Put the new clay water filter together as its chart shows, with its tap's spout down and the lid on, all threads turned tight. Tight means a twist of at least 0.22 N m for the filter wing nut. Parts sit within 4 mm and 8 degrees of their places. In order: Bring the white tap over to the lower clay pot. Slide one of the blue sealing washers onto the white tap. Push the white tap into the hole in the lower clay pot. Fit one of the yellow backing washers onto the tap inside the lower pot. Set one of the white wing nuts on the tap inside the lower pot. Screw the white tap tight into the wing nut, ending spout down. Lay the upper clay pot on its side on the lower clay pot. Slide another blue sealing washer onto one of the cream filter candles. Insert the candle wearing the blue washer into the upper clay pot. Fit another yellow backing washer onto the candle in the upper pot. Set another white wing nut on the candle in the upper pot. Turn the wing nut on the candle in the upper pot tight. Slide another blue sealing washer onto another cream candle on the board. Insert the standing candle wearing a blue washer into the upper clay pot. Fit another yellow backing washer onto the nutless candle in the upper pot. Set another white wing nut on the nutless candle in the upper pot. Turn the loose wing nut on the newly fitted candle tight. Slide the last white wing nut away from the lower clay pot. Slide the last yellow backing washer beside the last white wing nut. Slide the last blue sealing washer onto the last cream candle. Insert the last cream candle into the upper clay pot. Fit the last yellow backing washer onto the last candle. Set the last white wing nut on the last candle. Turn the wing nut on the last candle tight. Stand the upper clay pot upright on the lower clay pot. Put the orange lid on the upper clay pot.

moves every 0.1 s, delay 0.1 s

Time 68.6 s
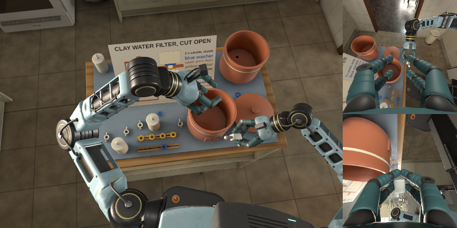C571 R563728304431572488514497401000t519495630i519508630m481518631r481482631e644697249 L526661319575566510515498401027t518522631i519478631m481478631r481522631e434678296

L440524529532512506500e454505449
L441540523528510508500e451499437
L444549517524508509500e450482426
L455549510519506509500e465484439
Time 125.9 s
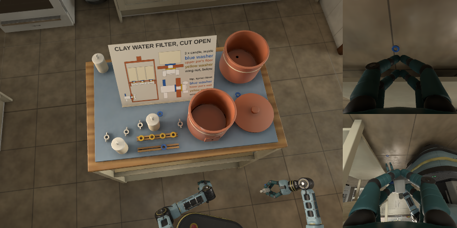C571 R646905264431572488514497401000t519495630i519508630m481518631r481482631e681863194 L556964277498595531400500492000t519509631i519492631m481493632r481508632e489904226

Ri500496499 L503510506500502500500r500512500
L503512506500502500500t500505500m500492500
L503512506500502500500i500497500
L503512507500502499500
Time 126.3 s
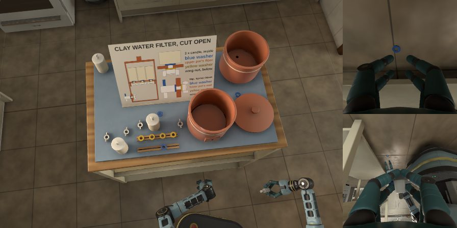C571 R646905264431572488514497401000t519495630i519508631m481518631r481482631e681863194 L557967279498595531400500493026t519521631i519479631m481480631r481520631e491904227

L504512507500502499500
L504512507500502499500
L503512507501503500500
L503512507
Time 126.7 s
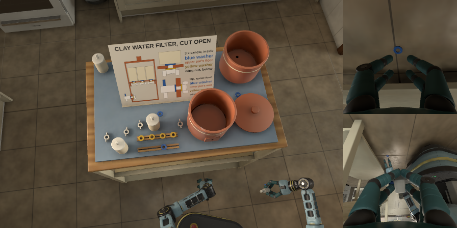C571 R646905264431572488514497401000t519495630i519508631m481518631r481482631e681863194 L558971281499595530400500495028t519522631i519478631m481478631r481521631e493904228

L503511507500502500500
L503508505500502500500
L502506504
hold
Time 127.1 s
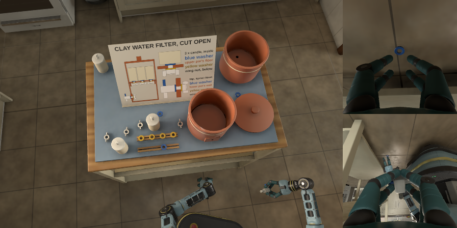C571 R646905264431572488514497401000t519495630i519508631m481518631r481482631e681863194 L559975283499595531400500498028t519522631i519478631m481478631r481522631e495904229

hold
hold
L500502500
L500504500
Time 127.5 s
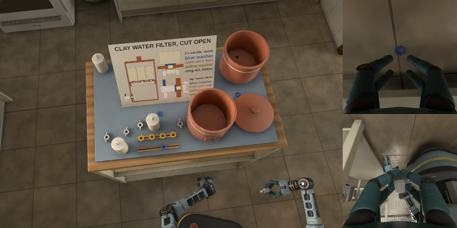C571 R646905264431572488514497401000t519495630i519508631m481518631r481482631e681863194 L559975284499595531400500499028t519522631i519478631m481478631r481522631e496904229

L500508500
L500509500
L500510500
L500508500
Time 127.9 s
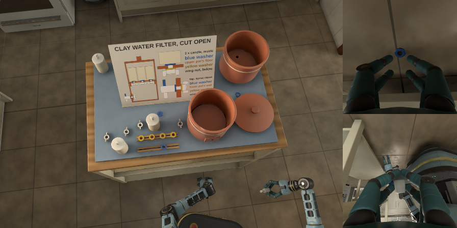C571 R646905264431572488514497401000t519495630i519508631m481518631r481482631e681863194 L559978284499595531400500499028t519522631i519478631m481478631r481522631e497904229

L500507500
L500505500
L500504499
L500503499
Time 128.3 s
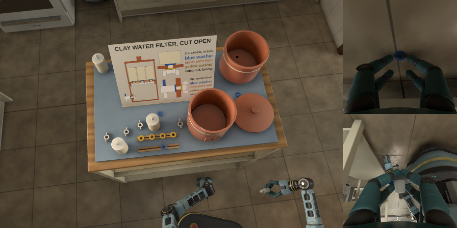C571 R646905264431572488514497401000t519495630i519508631m481518631r481482631e681863194 L559980284499595531400500499028t519522631i519478631m481478631r481522631e498904229

hold
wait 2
Lt500495500i500505500m500505500r500495500
hold
Lt500494500m500505500r500494500
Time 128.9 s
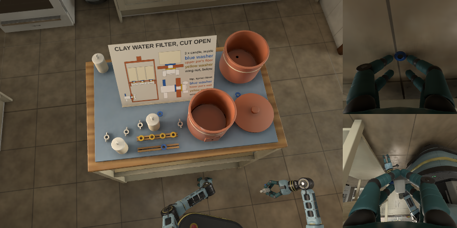C571 R646905264431572488514497401000t519495630i519508631m481518631r481482631e681863194 L559981284499595531400500499025t518521631i519479631m481480631r481519631e498904229

Lt500494500i500505500m500505500r500494500
Ri500497498 Lt500494500i500505500m500505500r500494500
L500502500t500494500i500505500m500505500r500494500
Lt500493499i500505500m500505500r500494500
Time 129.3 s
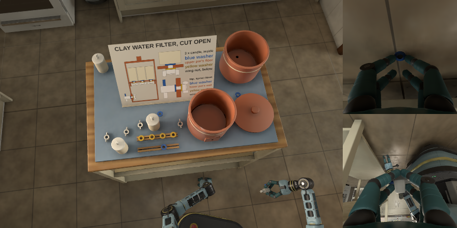C571 R646905264431572488514497401000t519495630i519508630m481518631r481482631e681863194 L559980284499595531400499499016t518517632i519485631m481486631r481513631e498904229

Lt500498499i500500499m500505500r500494500
Li500499500m500505500r500494500
Li500499500m500505500
Lt501498499i500501500m500502499r500498499
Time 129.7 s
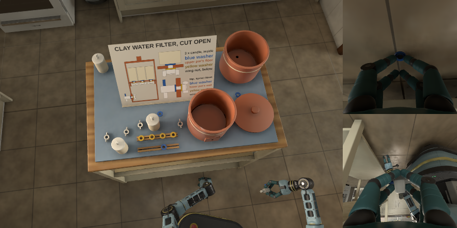C571 R646905264431572488514497401000t519495630i519508630m481518631r481482631e681863194 L559981284499595531400500499013t518515631i519486631m481491631r481506631e498904229

Lt501493498i500508497m500508496r500492496
Lt500488496i500515494m500515492r500485492
Lt500487495i500519492m500518490r500481489
hold
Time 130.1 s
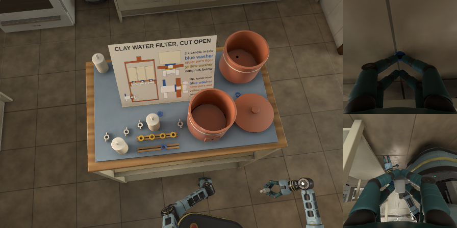C571 R646905264431572488514497401000t519495630i519508630m481518631r481482631e681863194 L559981284500595531400500499007t519512630i519489630m481493630r481504630e498904229

hold
L500500500r500483490
L500498500
L500495500
L500493500t500491496i500514494m500515493r500485492
L500492500t500495498i500508497m500509496r500491496
L499492500t500496499i500506498m500507497r500493497
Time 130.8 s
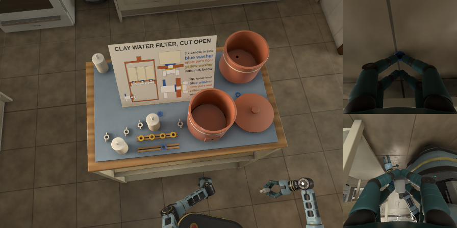C571 R646905264431572488514497401000t519495630i519508630m481518631r481482631e681863194 L559980284500595531400500499007t519511630i519489630m481493630r481504630e497904229

hold
hold
hold
hold
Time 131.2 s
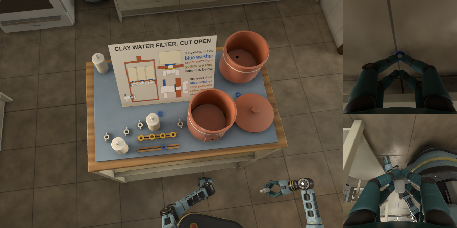C571 R646905264431572488514497401000t519495630i519508630m481518631r481482631e681863194 L559978284499595531400500499007t519511630i519488630m481493631r481505631e497904229

L500498497
L500496495
L499492489
L499489485
L499487481
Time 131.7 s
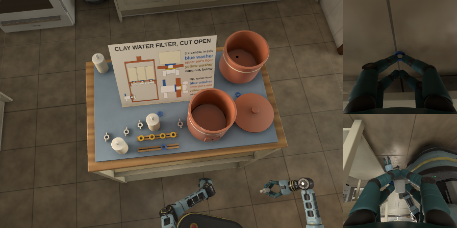C571 R646905264431572488514497401000t519495630i519508630m481518631r481482631e681863194 L559976282500595531400500499007t519511630i519488630m481493631r481505631e496904228

L498486479t500495498i500508496m500510495r500490495
L498485478t500494497i500510495m500511494r500488494
L498485477t500493497i500512495m500513494r500487493
Ri500496499 L498486478t500491497i500514494m500515493r500485492
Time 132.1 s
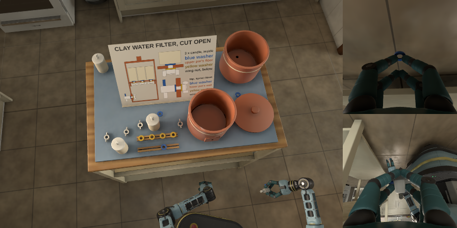C571 R646905264431572488514497401000t519495630i519508630m481518631r481482631e681863194 L559972275500595531400500499007t519511630i519488630m481493630r481504631e492905225

L498489483t500490496i500516493m500517492r500483491
L498493489t500490495i500517492m500517491r500483490
hold
L500499498t500494497i500511495m500512494r500488494
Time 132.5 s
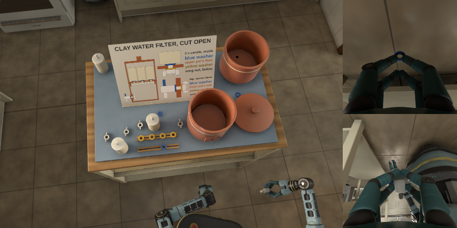C571 R646905264431572488514497401000t519495630i519508630m481518631r481482631e681863194 L558968270500595531400500499007t519511630i519488630m481494630r481504630e489905223

Lt500497499i500506498m500507497r500493497
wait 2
L500499500r500492496
R500496500 L500497500
R500492500e500494500 L500493500e500493501
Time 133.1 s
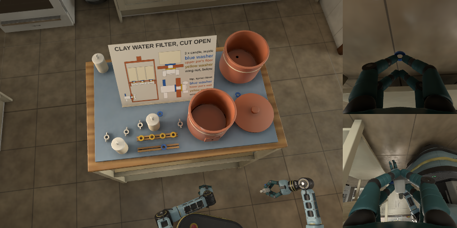C571 R646905264431572488514497401000t519495630i519508630m481518631r481482631e681863194 L558968269499595531400500499007t519511630i519489630m481493631r481505631e489905223

R500488500e500489500 L500488500e500488501
R499484499e500483500 L500484500e500482501
R499480499e500480500 L500480500e500479500
R499476499e500476500 L500476500e500476500
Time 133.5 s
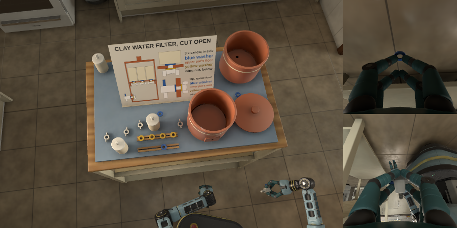C571 R646902264431572488514497401000t519495630i519508630m481518631r481482631e681860194 L558965269499595531400500499007t519511630i519489630m481493631r481505631e489902223

R500471500e500474501 L500472500e500474500
R500468500e500472501 L500468500e499473500
R500467500e500472501 L500467500e499472501
R499468500e500472501 L500468500e499472500
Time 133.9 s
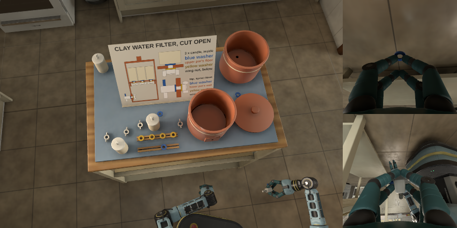C571 R646893264431572488514497401000t519495630i519508630m481518631r481482631e681852194 L558957269500595531400500499007t519511630i519489630m481493631r481505631e489894223

R499470500e500472500 L500471500e500472500
R499470499e500472500 L499471500e500472500
R500470499e500472500 L499472500e500472500
R500472499e500473500 L500473500e500472500
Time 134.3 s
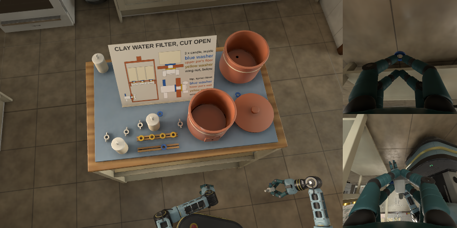C571 R646883264431572488514497401000t519495630i519508630m481518631r481482631e681842194 L558947269500595531400500499007t519511630i519489630m481493631r481505631e488885223

R500472500e500473501 L500473500e500472500
R499472500e500473501 L500471500e500472500
R499471500e500472501 L500471500e500472500
R499472499e500473501 L500472500e500472500
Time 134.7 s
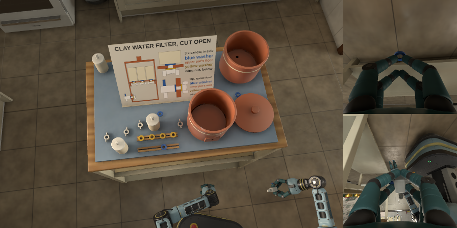C571 R646874264431572488514497401000t519495630i519508630m481518631r481482631e681834194 L558938270500595531400500499007t519511630i519489630m481493631r481505631e488876223

R500471499e500472500 L500472500e500472500
R500472499e500473501 L500472500e500472500
R500472500e500473501 L500472500e500472500
R499472500e499473501 L499473500e500472500
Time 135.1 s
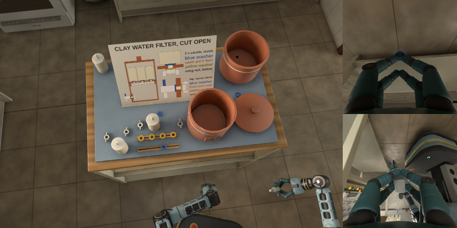C571 R646865264431572488514497401000t519495630i519508630m481518631r481482631e681825194 L558929270500595531400500499007t519511630i519489630m481493631r481505631e488867223

R499471500e500472501 L499471499e500472500
R499470500i500497498e500472501 L499471499e500472500
R499471499e500472501 L500471499e500472500
R499472499e500473500 L500473500e501472500
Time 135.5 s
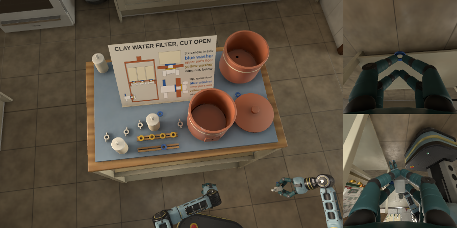C571 R646856264431572488514497401000t519495630i519508630m481518631r481482631e681816194 L558920269500595531400500499007t519511630i519489630m481493631r481505631e488859223

R499472499i500497499e500473500 L500473500e501472500
R500471500e500472501 L500471500e500472500
R500471500e500472501 L500471500e500472500
R500471500e500472501 L499472500e500472500
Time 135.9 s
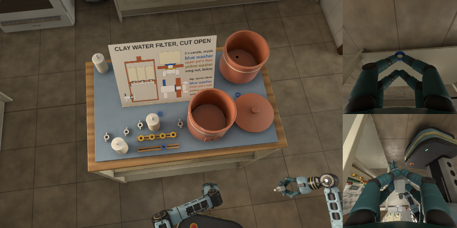C571 R646848264431572488514497401000t519495630i519508630m481518631r481482631e681807194 L558911269499595531400500499007t519511630i519489630m481493631r481505631e488850223

R499471499e500473501 L499472500e500472500
R499472499e500473500 L499472500e500472500
R499471499e500473501 L500471500e500472500
R499472499e500473501 L500473500e500472500
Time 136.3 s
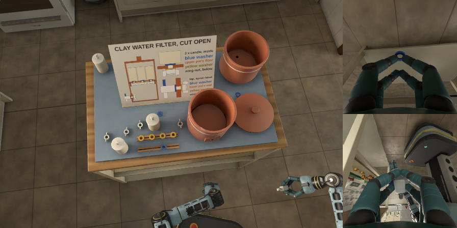C571 R646839264431572488514497401000t519495630i519508630m481518631r481482631e681798194 L558902270500595531400500499007t519511630i519489630m481493631r481505631e488841223

R499472500i500496499e500473501 L500473499e500472500
R499472500e500473501 L500473499e500472500
R499472500e500473501 L499472499e500472500
R500471499e500472501 L499471500e500472500
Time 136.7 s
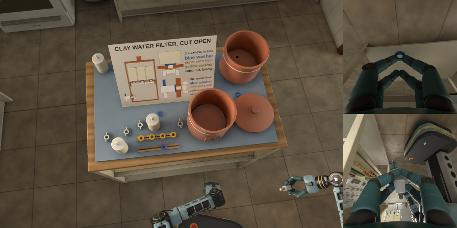C571 R646830264431572488514497401000t519495630i519508631m481518631r481482631e681789194 L558894269500595531400500499007t519511630i519489630m481493631r481505631e488832223

R499471499e500472501 L499471500e500472500
R499471499e500472501 L500471500e500472500
R499471499e500473501 L500472500e500472500
R500471499e500473501 L500472500e500472500
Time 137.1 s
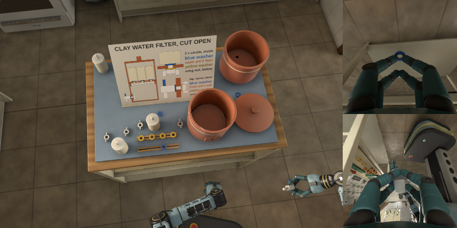C571 R646821264431572488514497401000t519495630i519508631m481518631r481482631e681780194 L558884270499595531400500499007t519511630i519489630m481493631r481505631e488823223

R500472499e499473501 L499473500e500472500
R499472500e499473501 L499473499e500472500
R499474500e499473501 L499475499e501472500
R499477500e499474501 L500477499e501472500
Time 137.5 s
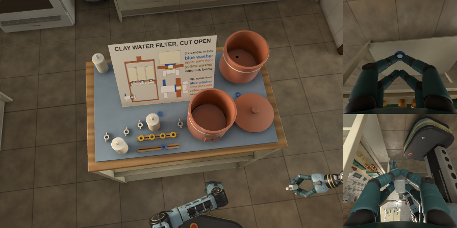C571 R647812264431572488514497401000t519495630i519508631m481518631r481482631e681771194 L558876270500595531400500499007t519511630i519489630m481493631r481505631e488814223

R499481499e499479501 L500481500e501477500
R499486499e499485501 L500486500e501483500
R499490499e500491501 L500491500e500490500
hold
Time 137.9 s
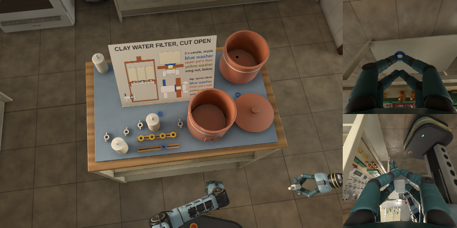C571 R647806264431572488514497401000t519495630i519508631m481518631r481482631e681764194 L558869270499595531400500499007t519511630i519489630m481493631r481505631e489806223

hold
L499498499
hold
hold
hold
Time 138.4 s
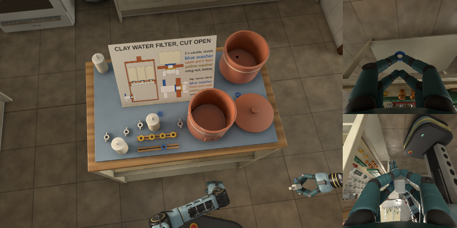C571 R647805264431572488514497401000t519495630i519508631m481518631r481482631e681763194 L558868269499595531400500499007t519511630i519489630m481493631r481505631e489805223

hold
R499496500 L500497500
R499492500e500493501 L500492500e501493500
R499487499e500488501 L500487500e501487500
R499481499e500481501 L499481500e501481500
R499477499e500477501 L499477499e500477500
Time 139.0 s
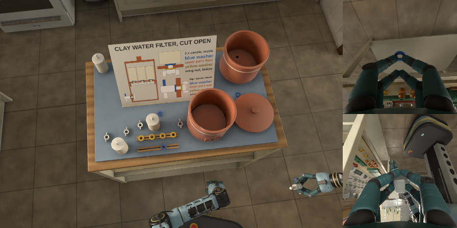C571 R646803264431572488514497401000t519495630i519508631m481518631r481482631e681761194 L558866270499595531400500499007t519511630i519489630m481493631r481505631e489803223

R499471499e500474501 L499472499e500474500
R499467499e500472501 L499467499e499472501
R499465499e500471501 L500466500e499471501
R499467499e500471501 L500468500e500471501
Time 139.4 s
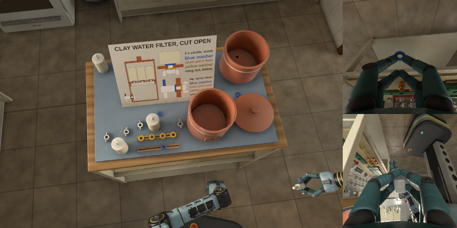C571 R646795264431572488514497401000t519495630i519508631m481518631r481482631e681753194 L558858269499595531400500499007t519511630i519489630m481493631r481505631e488796223

R499468500e500471501 L499469500e500471501
R499470500e500472501 L499470500e500472500
R499472499e500473501 L499472500e500472500
R499472499i500497498e500473501 L499472499e501472500
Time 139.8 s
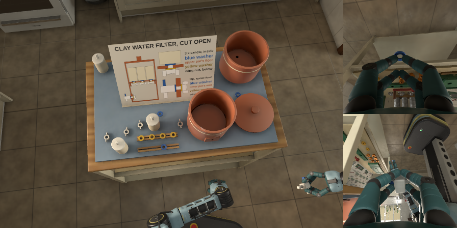C571 R646784264431572488514497401000t519495630i519508631m481518631r481482631e681744194 L558848270500595531400500499007t519511630i519489630m481493631r481505631e488786223

R499472499e499473501 L499473499e501472500
R499471499e500472501 L499471499e500472500
R499471499i500497499e500473501 L499472500e500472500
R499472499e500473501 L499472500e501472501
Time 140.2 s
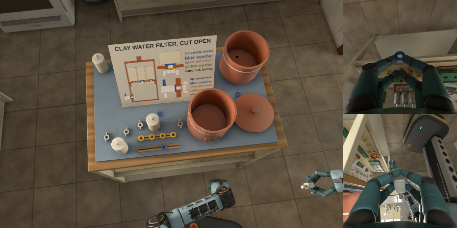C571 R646776264431572488514497401000t519495630i519508630m481518631r481482631e681735194 L558839269499595531400500499007t519511630i519489630m481493631r481505631e488778223

R499471499e500472501 L500472500e501472501
R499471500e500472501 L500472499e501472500
R499471500e499472501 L500472499e501472500
R499471499e499472501 L499471499e500472500
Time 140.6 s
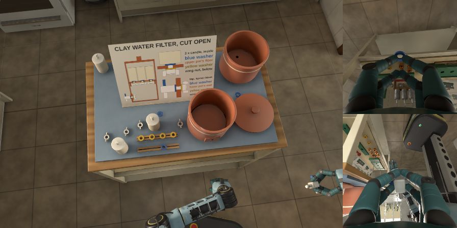C571 R646767264431572488514497401000t519495630i519508630m481518631r481482631e681726194 L558830270499595531400500499007t519511630i519489630m481493631r481505631e488769223

R499472499e499473501 L499472500e500472500
R499471499e500473501 L499471500e500472501
R499472499e499473501 L499473500e500472500
R499470499e500472501 L499471499e500472501
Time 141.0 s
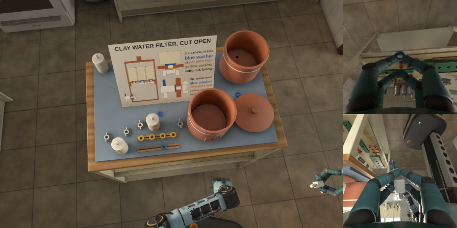C571 R647758264431572488514497401000t519495630i519508630m481518631r481482631e681717194 L558821270500595531400500499007t519511630i519489630m481493631r481505631e488760223

R499472499i500496499e500473501 L499472499e500472500
R499472499e499473501 L499472499e500472500
R499472499e499473501 L499472500e501472500
R499471499e499472501 L499472500e501472500
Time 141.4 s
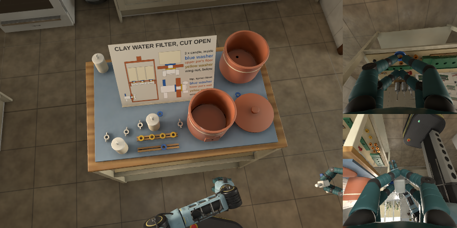C571 R647749264431572488514497401000t519495630i519508631m481518631r481482631e681708194 L558812270500595531400500499007t519511630i519489630m481493631r481505631e488751223

R499470499e500472501 L499471499e501472501
R499470499e500472501 L499471499e500472501
R499471499e500473501 L499472499e500472501
R499473499e499473502 L499473500e501472500
